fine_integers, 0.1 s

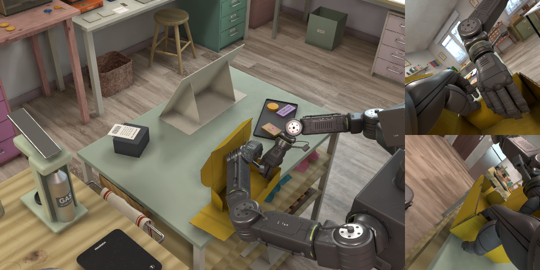R 538 -150 825, 10 7 -99, -2 100 7, 26, tips 12 20 105, 17 58 105, 3 59 105, -11 59 102, -23 61 92. L 595 -131 891, 11 -42 -90, -24 87 -43, 6, tips 13 -30 105, 18 -48 105, 3 -49 105, -10 -49 102, -23 -51 92. Base. Camera -111 968 2027, 52 -58 -62, -74 -68 1
53839,-14963,82544,-211,30355,1065,2641,1244,1968,10482,1737,5845,10527,305,5893,10529,-1065,5904,10165,-2276,6096,9195,59542,-13094,89067,-3958,29848,-6744,634,1262,-2981,10463,1795,-4829,10519,327,-4920,10533,-1031,-4906,10189,-2305,-5124,9210,0,0,0

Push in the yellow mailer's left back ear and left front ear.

53826,-14931,82482,-208,30360,1069,2785,1239,1721,10483,1735,6099,10526,303,6139,10530,-1064,6146,10163,-2280,6339,9194,59418,-12381,89097,-4166,29714,-6587,774,1259,-2737,10463,1794,-5133,10518,326,-5161,10529,-1032,-5204,10191,-2302,-5372,9210,1,-1,1
